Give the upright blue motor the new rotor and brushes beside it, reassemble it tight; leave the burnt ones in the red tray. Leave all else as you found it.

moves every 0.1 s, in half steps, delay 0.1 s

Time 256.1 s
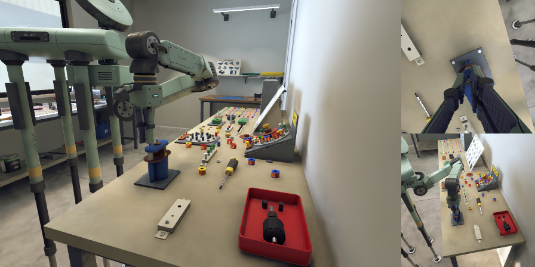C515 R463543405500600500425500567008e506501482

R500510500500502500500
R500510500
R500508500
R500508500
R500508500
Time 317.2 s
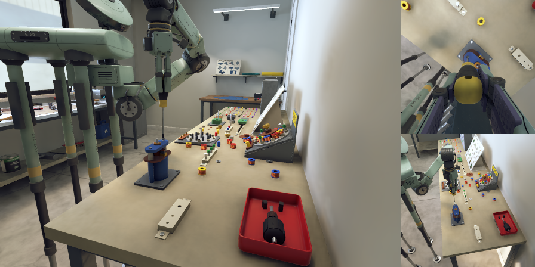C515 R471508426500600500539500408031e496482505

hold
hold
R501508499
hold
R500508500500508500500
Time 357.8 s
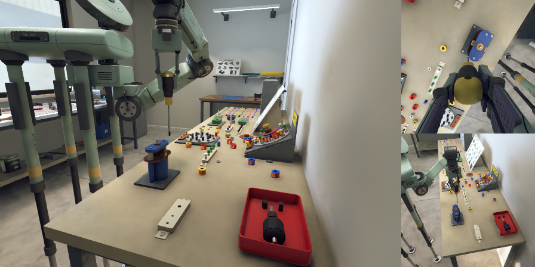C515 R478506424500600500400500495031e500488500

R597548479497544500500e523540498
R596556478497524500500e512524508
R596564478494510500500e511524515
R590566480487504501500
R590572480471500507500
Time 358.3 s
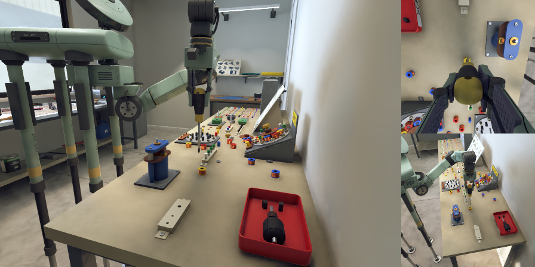C515 R503519419499600499405499531031e504496501

R582576480457500512500
R559568485453500513500
R537556488455498513500
R516540494474498507500
R504530499491500502506
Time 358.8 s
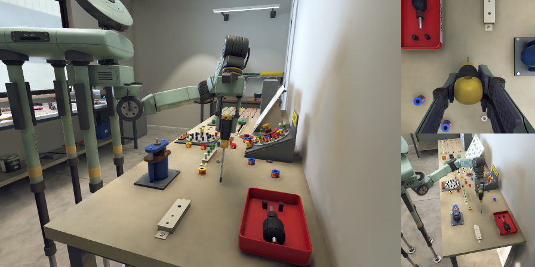C515 R521538414488593465405500531031e510521514

R499518499
R500508500
R500502500
R501504504
R507516526509500498500
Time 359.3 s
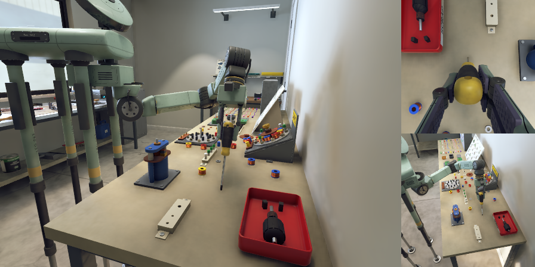C515 R522542414487591462405500531031e510525516

R515530549517500495500
R517546557522500494500
R518554556523500493500
R517558549523500493500
R515562543523500493500
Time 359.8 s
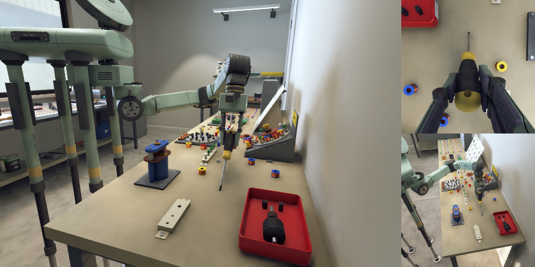C515 R526552425492596474405500531032e509525522

R511570536525500491500
R509570527523500493500
R506558519517500495500
R504540510513500496500
R501534504510500496500
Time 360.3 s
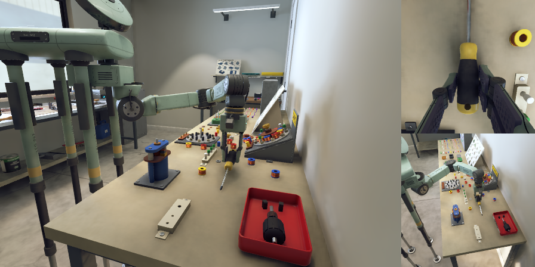C515 R529569434498600494405500531032e508527524

R500528503509500498500
R500516500506500497500
hold
hold
R500500500500500500515
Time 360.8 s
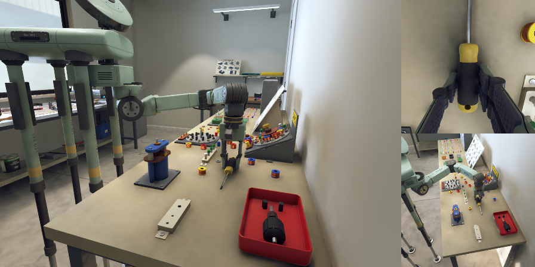C515 R529575435500600500405500531031e509527522

hold
hold
R500500500
hold
hold
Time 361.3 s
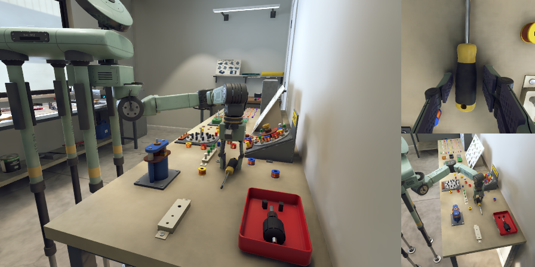C515 R529575435500600500405500531046e509527522

R500496500
R500472500
R500448500e494450497
R500436500e492440497
R499432501500500500540e492450497
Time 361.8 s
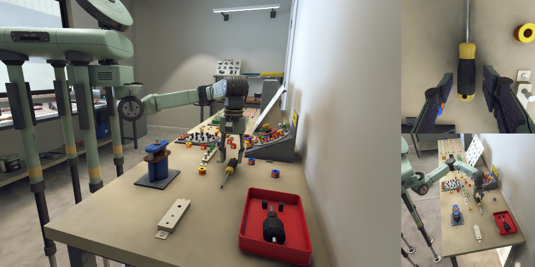C515 R529567435501600500405501531046e508522522

R488420505500500500540e483430502
R477412510501500501540e477424507
R467400514501500501540
R465396515500500500540
R471418513500500500540
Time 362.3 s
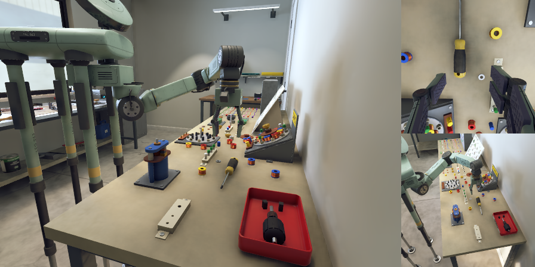C515 R524543437500600500405500531073e504505522

R480450510500500500540
R490480504501500501534
R499494501
R500500500
hold
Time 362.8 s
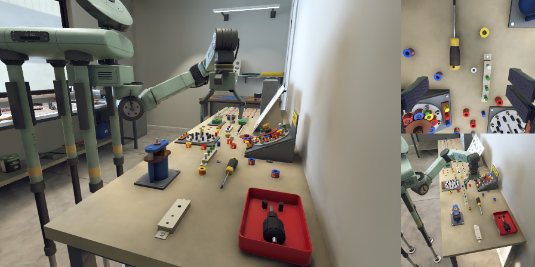C515 R520533439500600500405500531116e501498523

hold
hold
hold
hold
hold
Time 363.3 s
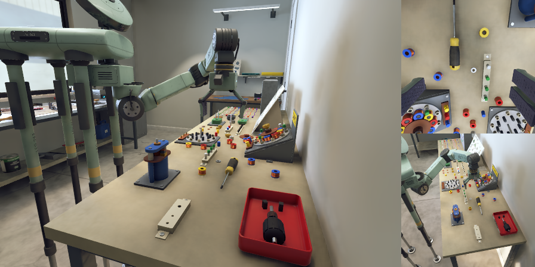C515 R520534439500600500405500531120e501498523

hold
hold
hold
hold
hold
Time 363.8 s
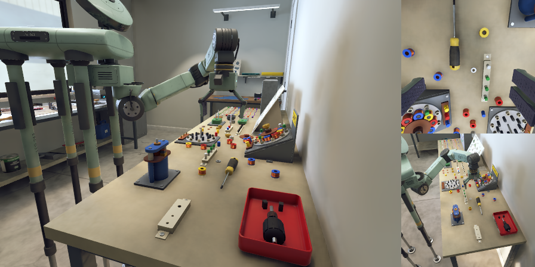C515 R520534439500600500405500531120e501498523

done
